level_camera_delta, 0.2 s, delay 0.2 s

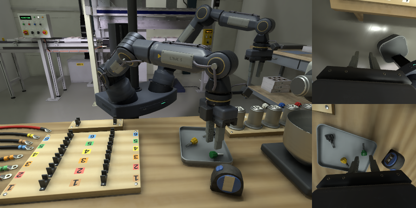R 173 319 447, 3 100 -8, 33 -9 -94, 30. L 494 236 898, 0 100 0, -99 0 -11, 31. Camera 1231, 0 41 91, 100 -1 0

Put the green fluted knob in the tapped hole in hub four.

R502505500 L500500500500500500500
